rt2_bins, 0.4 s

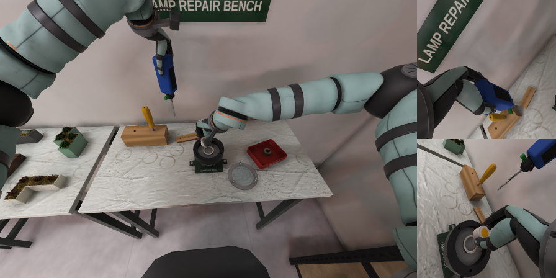R 490 -23 150, 0 0 -100, 84 55 0, 25, tips 13 19 104, 17 57 105, 3 57 105. L 594 80 359, -2 2 -100, -99 14 2, 36, tips 3 -13 103, 18 -59 105, 4 -63 105. Base. Head -4 40. Camera 151 -7 536, 67 -6 -74, -8 -100 1

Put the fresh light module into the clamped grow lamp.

0 130 119 106 128 128 128 222 128 125 129 128 130 129 129 129 128 128 128 128 128 128 128 190 129 128 128 128 128 128 128 128 128 128 128 128 128 128
